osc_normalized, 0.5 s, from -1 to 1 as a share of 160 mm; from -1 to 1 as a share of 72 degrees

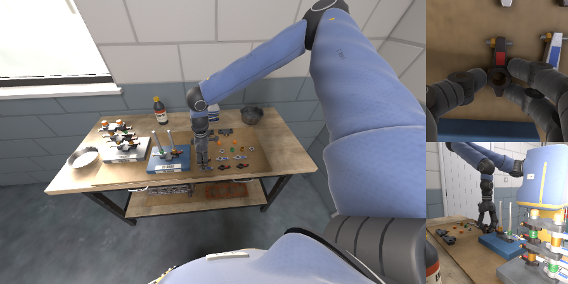R 612 -94 34, 0 1 -100, -99 17 0, 20, tips 0 -23 177, 15 21 178, -15 19 178. Base. Head -15 45. Camera 135 -26 655, 67 -18 -72, -26 -97 0

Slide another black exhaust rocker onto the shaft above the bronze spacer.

[0.000, 0.000, 0.000, 0.000, 0.000, 0.000, 0.98, 0.000, 0.058, -0.029, 0.000, -0.046, -0.023, 0.000, -0.052, -0.024, 0.000, 0.000, 0.000, 0.000, 0.000]
